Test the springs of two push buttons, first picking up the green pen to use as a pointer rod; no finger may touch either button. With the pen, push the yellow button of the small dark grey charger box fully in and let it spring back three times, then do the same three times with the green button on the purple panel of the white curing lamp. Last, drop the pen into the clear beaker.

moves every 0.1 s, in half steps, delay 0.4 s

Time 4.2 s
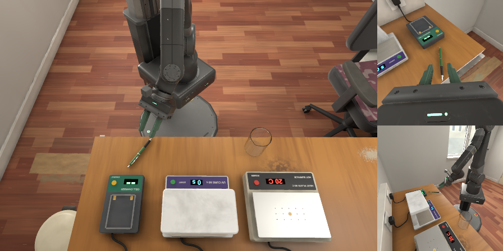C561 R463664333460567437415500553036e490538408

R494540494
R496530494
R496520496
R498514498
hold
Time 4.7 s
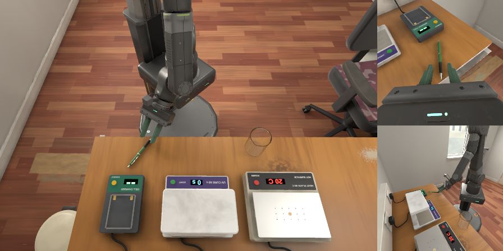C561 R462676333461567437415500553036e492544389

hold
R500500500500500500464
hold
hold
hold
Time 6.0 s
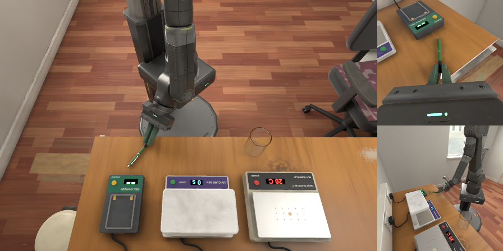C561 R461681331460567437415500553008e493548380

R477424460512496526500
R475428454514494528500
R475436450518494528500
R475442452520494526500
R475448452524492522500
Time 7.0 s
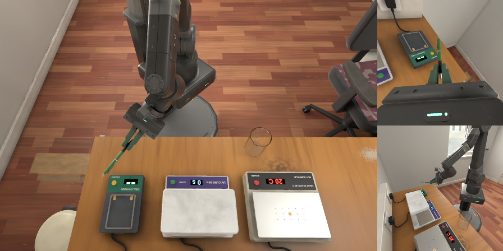C561 R451652314440561448420460545008e488540401

R502498502567434551500
R502500504569432551500
R500500502569432551500
R500498502569432551500
R502498502569434551500
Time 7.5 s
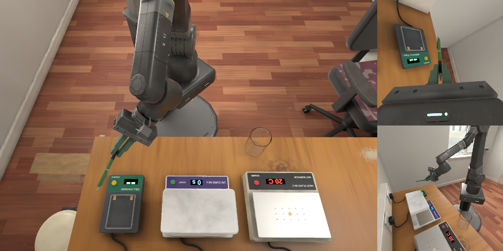C561 R447645307437562453428431507008e487540399

R502498502569434551500
R500500502569432551500
R500498500565436549500
R496490490547458533500
R490482478530480516500
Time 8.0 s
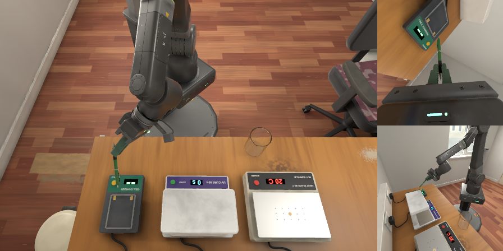C561 R447645307436562454486432428008e487540400

R486480470522490508500
R485480466524490506500
R487488462524490506500
R487498464522490506500
R490510478516492504500
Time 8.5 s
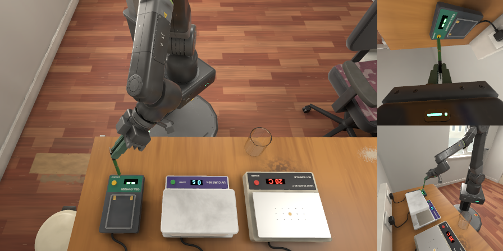C561 R446643304436563457541481411008e486541397

R496516492508496502500
R500510498502498500500
R502502500
hold
hold
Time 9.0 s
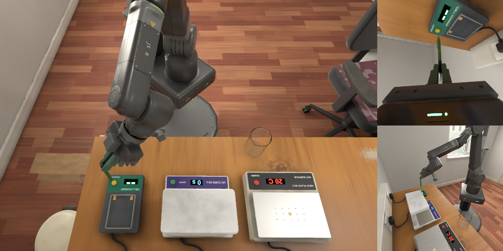C561 R442642295436568464548499412008e483544391

hold
hold
hold
R502498504
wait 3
R500512502
R500526502
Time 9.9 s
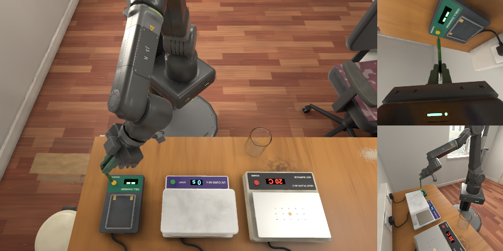C561 R442643295436568464549500413008e483544390

R500530502
R500526502
R500514502
hold
R500510502
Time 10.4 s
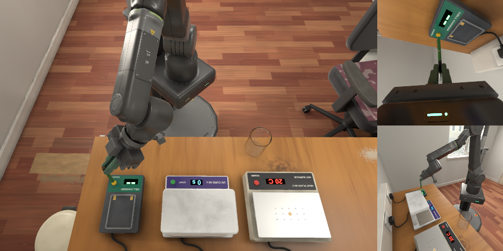C561 R442647295436568464549500413008e483545388

hold
R500508502
R500498502
R500488502
R500480502
R500480502
R500496502
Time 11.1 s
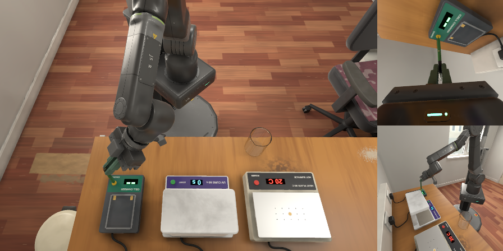C561 R442648295436567463549500413008e483545386

R500512502
R500520502
R502520502
R502512502
hold
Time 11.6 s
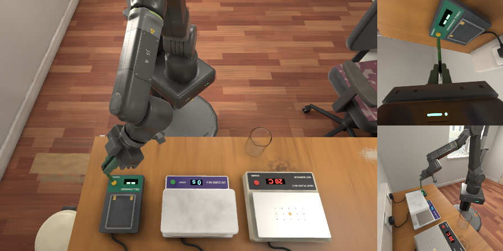C561 R442646295436568464549500413008e483545388

hold
R500498500
R500486500
R500480502
R500482504500500500500
R502496502
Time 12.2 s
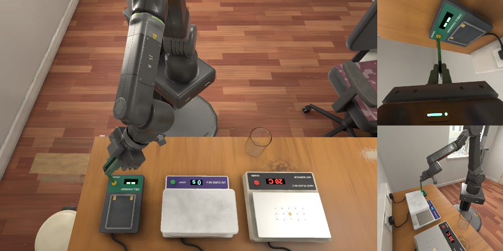C561 R442648295436567463549499413008e483545386

R502512500
R502520502
R500520502
R500512502
hold
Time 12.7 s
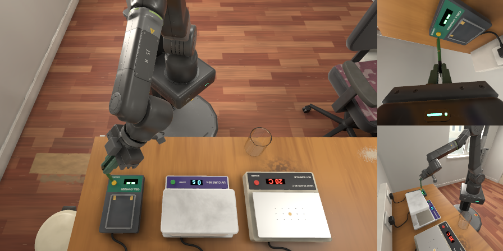C561 R442646295436568464549500413008e483545388

R500510502
hold
R500508502
R500494502
R504476502
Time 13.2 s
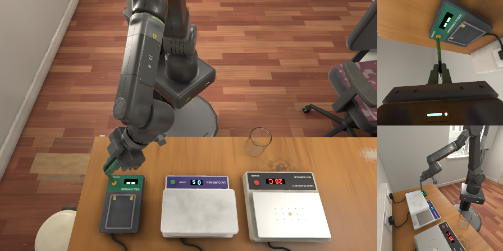C561 R442648295436567463549500413008e483545386

R526460502500492498500
R552456505500482500500
R574464505500480500500
R586478505500484500500
R592488507500486500500
R592492507500486500500
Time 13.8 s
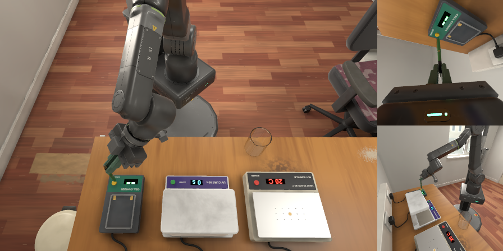C561 R448642295439568460555500416008e485543392

R592500507500486500500
R592508507500486500500
R590518507500484500500
R582526507500482498500
R554528505500486498500
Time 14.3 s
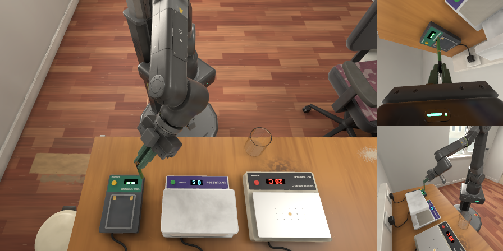C561 R469639297444568453565500424008e490541398

R526522502500492500500
R508514502
hold
hold
hold
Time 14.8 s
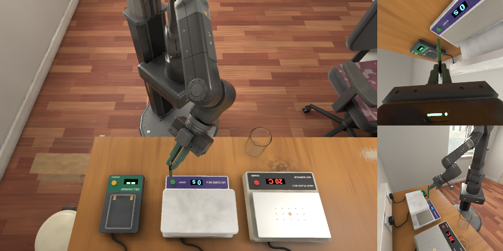C561 R489645298451568445575500434008e497542396

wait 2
R500512500
R500528498
R500532500
R502528502
R502514502
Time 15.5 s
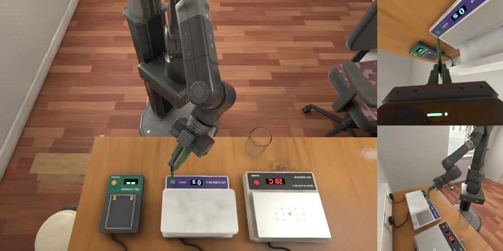C561 R489646298451568445575500434008e497542396

hold
R500510500
hold
R500508500
R500498500
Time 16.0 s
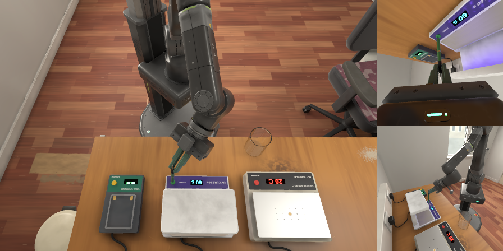C561 R489651297451567445575500434008e498543391

R500488500
R500480502
R500482502
R500496502
R500512502
R500520502
R500520502
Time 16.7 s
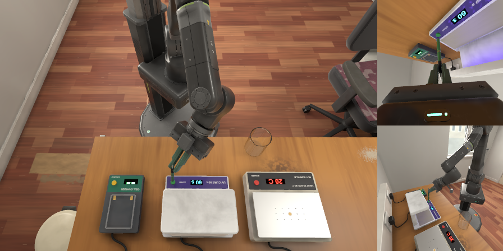C561 R489648297451568445575500434008e497542394

R502512502
hold
R500510500
hold
R500508500
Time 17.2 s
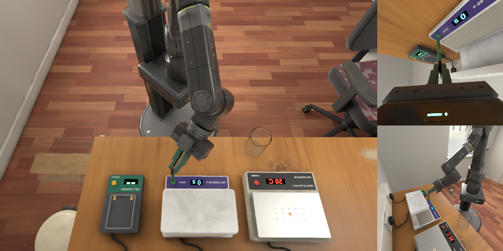C561 R489651297451567445575500434008e498543392

R500498500
R500486500
R500480502
R500482502
R500498502
R500512502
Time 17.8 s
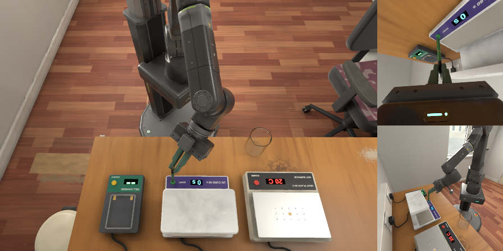C561 R489651297451568445575501434008e498543392

R500520502
R500520502
R500512502
R500510502
hold
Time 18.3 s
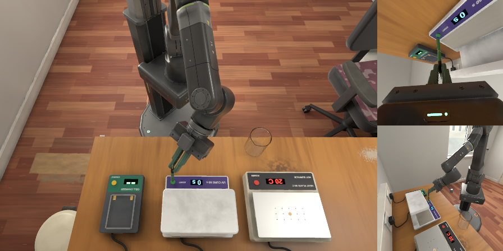C561 R489650297451568445575500434008e497543393

hold
R500494500
R504476502502498498500
R522452510500488498500
R544436521500476500500
R567438533500474500500
